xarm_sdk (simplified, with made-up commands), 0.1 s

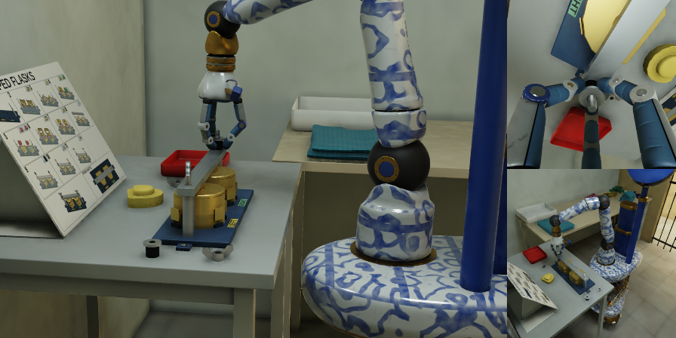R 414 -161 117, 4 0 -100, 100 -4 4, 17, tips 0 -17 146, 14 8 146, -14 8 146. Base. Camera 222 1305 420, 8 -97 -24, -100 -8 2
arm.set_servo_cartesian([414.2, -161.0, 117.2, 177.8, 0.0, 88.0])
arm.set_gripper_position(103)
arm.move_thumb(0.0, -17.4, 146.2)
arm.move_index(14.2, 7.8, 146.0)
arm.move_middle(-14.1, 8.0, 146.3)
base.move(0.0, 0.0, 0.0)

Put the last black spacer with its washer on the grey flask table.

arm.set_servo_cartesian([414.2, -161.0, 117.3, 177.8, 0.1, 88.0])
arm.set_gripper_position(13)
arm.move_thumb(0.0, -11.2, 144.0)
arm.move_index(7.5, 4.1, 142.1)
arm.move_middle(-6.5, 4.1, 142.3)
base.move(0.1, 0.0, 0.0)
